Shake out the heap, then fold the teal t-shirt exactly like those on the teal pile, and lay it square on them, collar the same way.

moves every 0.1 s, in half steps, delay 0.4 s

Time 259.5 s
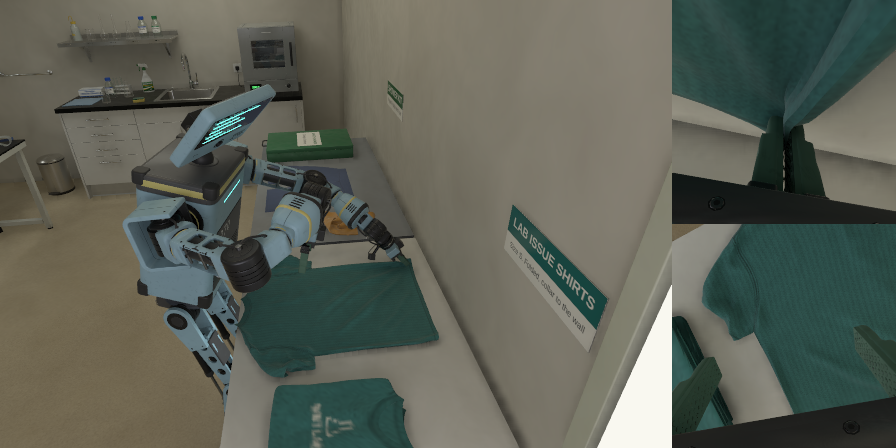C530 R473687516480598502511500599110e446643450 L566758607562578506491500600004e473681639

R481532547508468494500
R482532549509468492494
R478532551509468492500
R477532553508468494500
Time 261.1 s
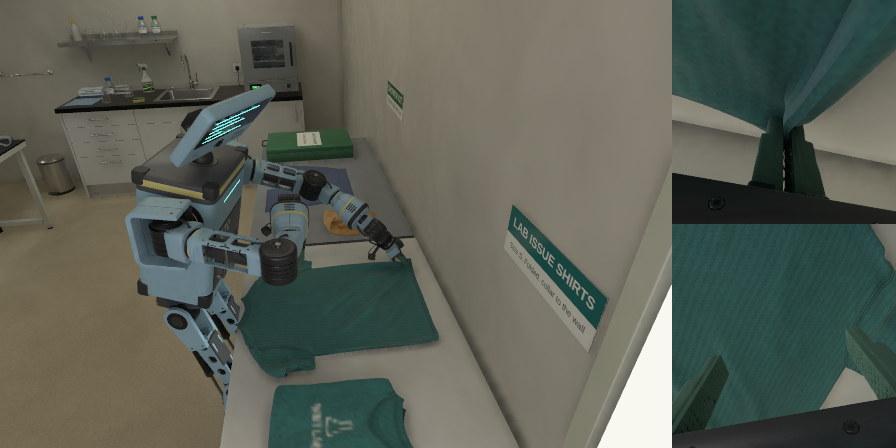C530 R455713558492599511430487571098e461659476 L566758607562578506491500600004e472681639

R465538580502466490500
R465536580503468492500
R466532573501472493500
R469528561501476493497
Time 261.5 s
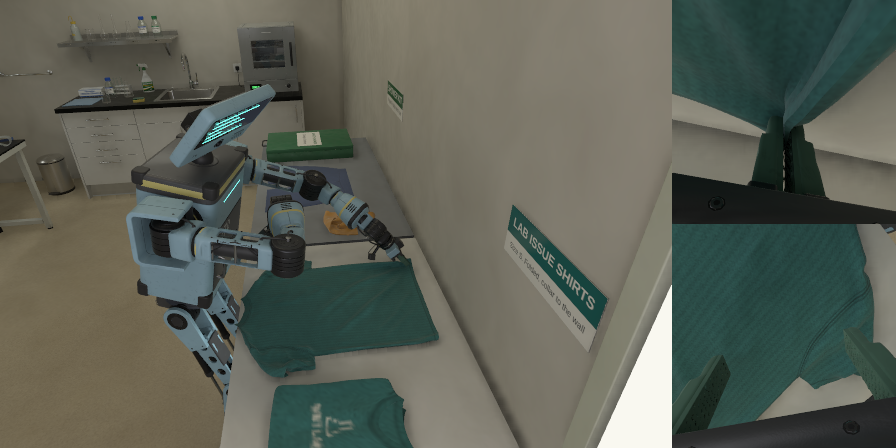C530 R448721574494599513414488550095e464664492 L566758607562578506491500600004e472681639

R477522549502482495500
R484516535503486497500
R493508518
hold
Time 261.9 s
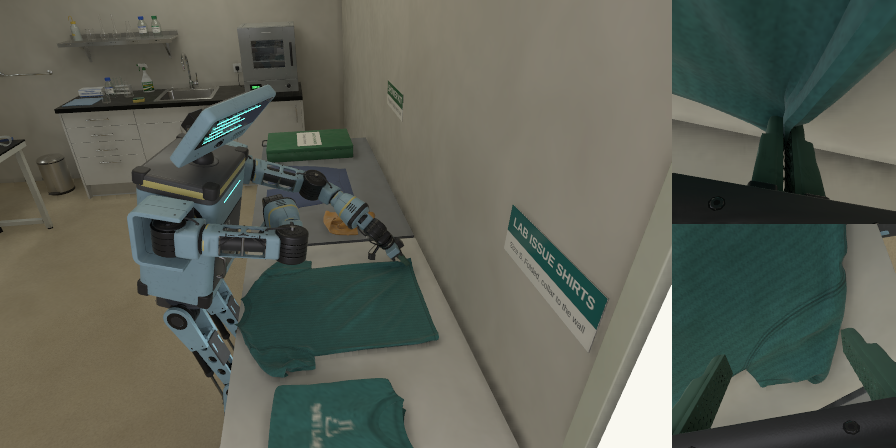C530 R440729591497599513404494528091e464668511 L566758607562578506491500600004e473681639

R500500500500500500500
hold
R499502503500500500496
R499508509507500497500
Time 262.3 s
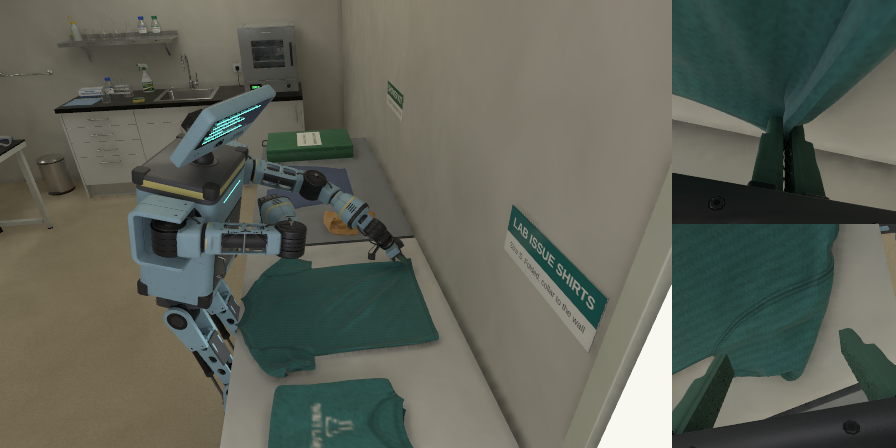C530 R437732599499599514402496517088e462670520 L566758607562578506491500600004e473681639

R502514519516502496491
R503524533524504494500
R504532546529504492489
R502538551533502490500
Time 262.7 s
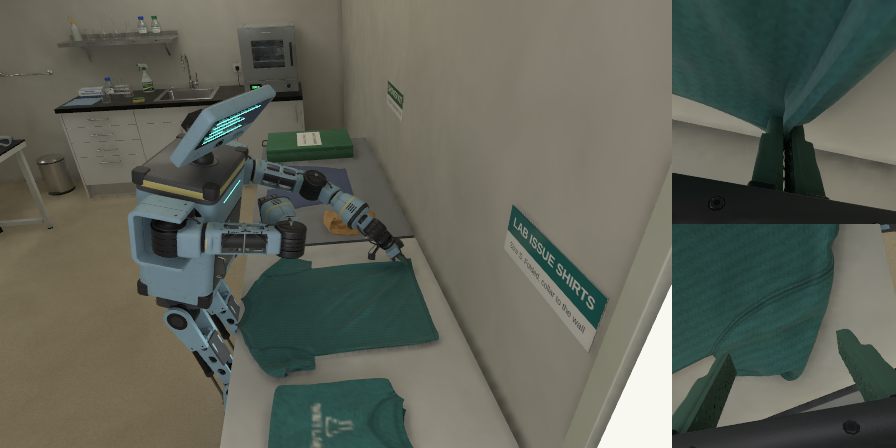C530 R437733600499599515402497517084e462670520 L566758607562578506491500600004e473681639

R502540551531502491489
R504544550525504494500
R504542546520502496500
R504526529512500497500e478546500
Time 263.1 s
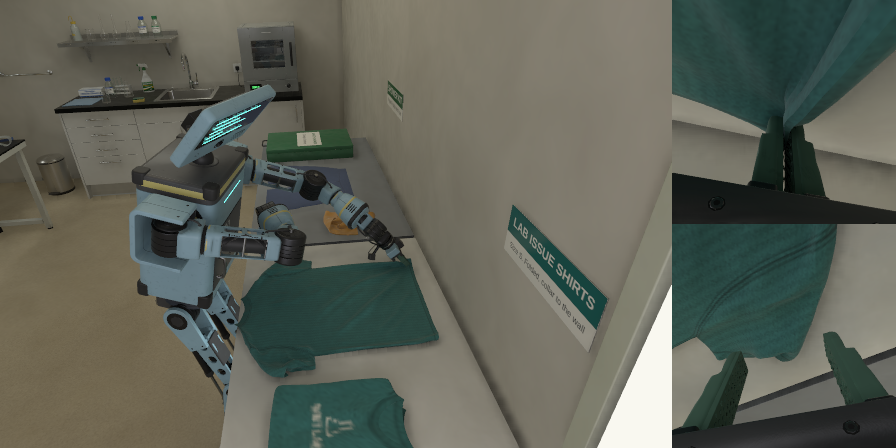C530 R437739608505594533402499519064e461676519 L566758607562578506491500600004e473681639

Re476554490
R501500502e472558486
Re467560488
R501498502e463556490
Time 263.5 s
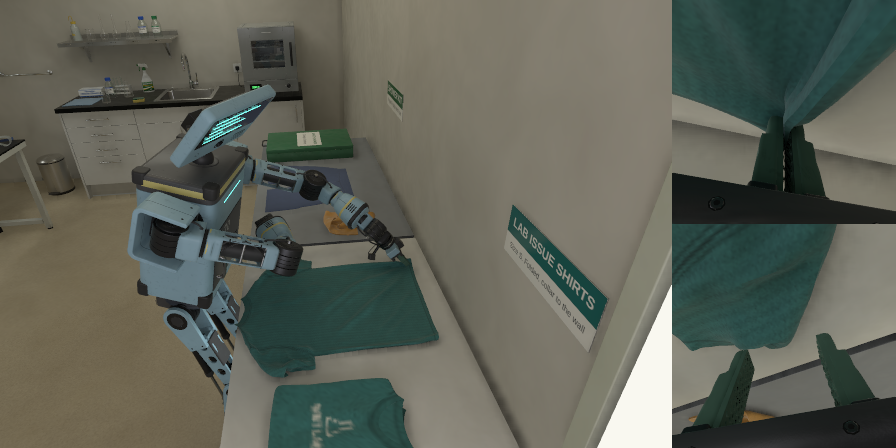C530 R438748618510587548402500521053e457686520 L566758607562578506491500600004e473681639

Re460556493
R500498500e458554494
R501498502502502499497e455552497
R501512513e462538508
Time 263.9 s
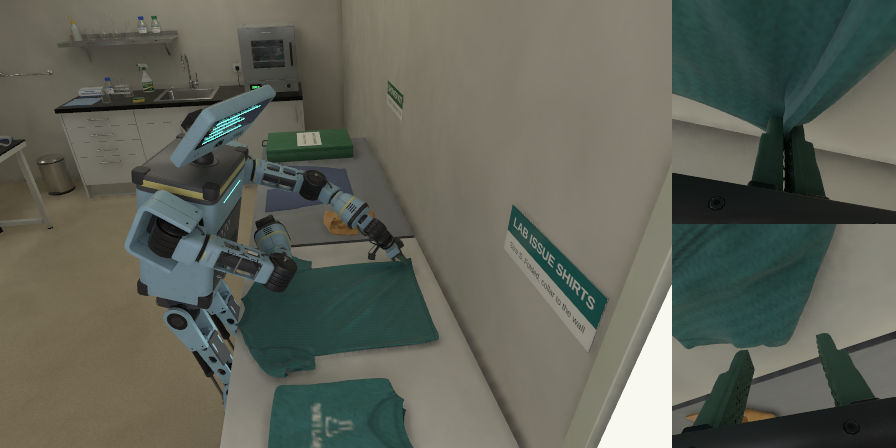C530 R438748618510587548402500520053e451698518 L566758607562578506491500600004e473681639

R503536527e473522523
R504546535
R503544533
R502536525
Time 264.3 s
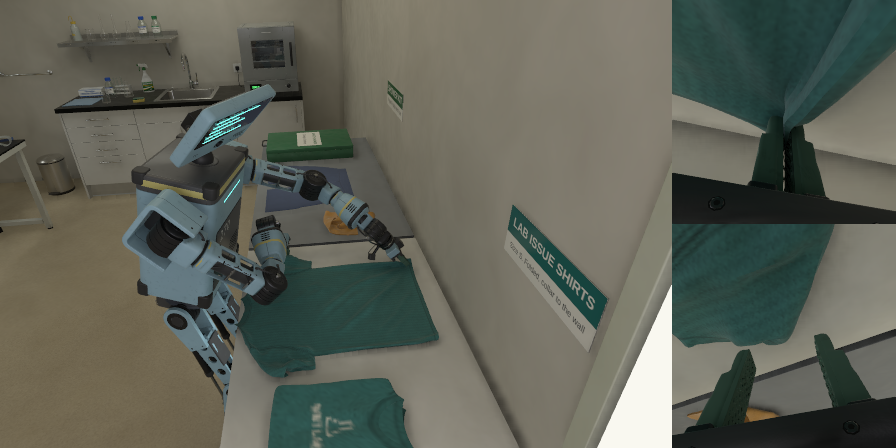C530 R438749618510587549402500521050e441710516 L566758607562578506491500600004e473681639

R503528516e500494515
R502516510e506492508
R502506504e503496503
hold
